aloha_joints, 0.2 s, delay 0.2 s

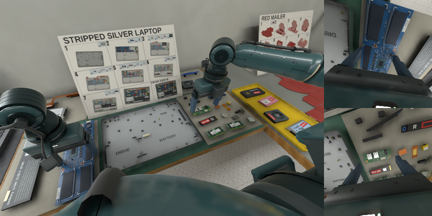R joints 88 71 -86 119 91 -93 48, 383 -305 49, -1 0 -100, 1 -100 0, 95. L joints 101 47 -106 127 -89 79 80, 349 159 23, 0 0 -100, -2 100 0, 89. Torso joints 256. Base. Head -20 46. Camera 105 -27 403, 66 -24 -72, -34 -94 0
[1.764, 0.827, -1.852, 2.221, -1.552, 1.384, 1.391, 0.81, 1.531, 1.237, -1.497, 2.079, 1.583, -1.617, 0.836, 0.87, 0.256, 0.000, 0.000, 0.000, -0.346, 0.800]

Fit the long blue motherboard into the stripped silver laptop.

[1.807, 0.741, -1.794, 2.171, -1.464, 1.424, 1.232, 0.71, 1.530, 1.239, -1.496, 2.079, 1.582, -1.616, 0.836, 0.87, 0.256, 0.000, 0.000, 0.000, -0.346, 0.800]
